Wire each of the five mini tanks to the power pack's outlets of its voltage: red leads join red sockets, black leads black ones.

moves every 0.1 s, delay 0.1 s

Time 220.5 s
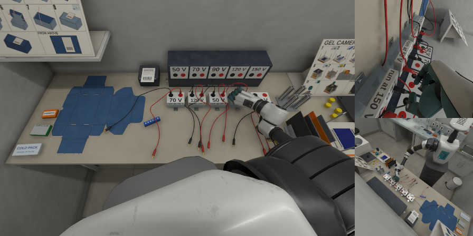C561 R580655376503537593400495506008t517530606i518564608m506543574r490540566l478539559e604603259 E480560

R493479496501491493500t497481509i497522511
R485465498503486491500t497481511
R476455504505484493500
R469450513509487499500
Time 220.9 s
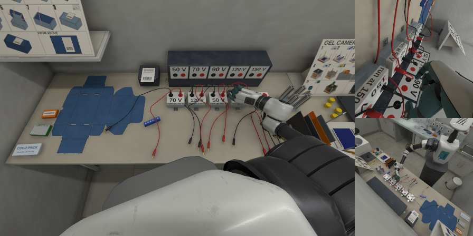C561 R576647375495535594400503494038t514511616i515585618m506543574r490540566l479539559e609596261 E480560

R467449520512492505500t500497502
R470454523513497510500t501498501
R476462522512501512500
R484474516509502510500
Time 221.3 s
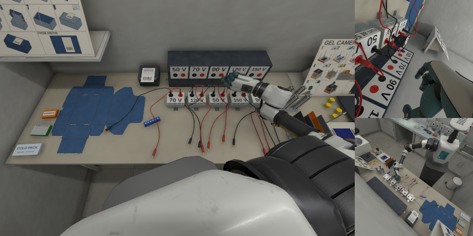C561 R564629382484520597401498484042t515507618i515586619m506543574r490540566l478539559e610592266 E480560

R492486508505501506500
hold
hold
R499499500
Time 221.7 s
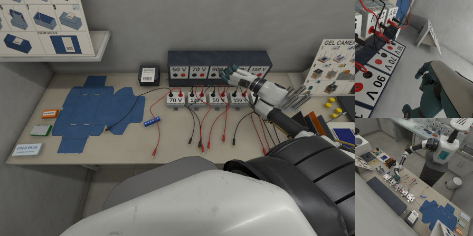C561 R562624386484513598401492485043t515507618i515586619m506543574r490540566l478539559e606598268 E480560

hold
hold
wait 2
R500497502499502500500
R502496505499504501500
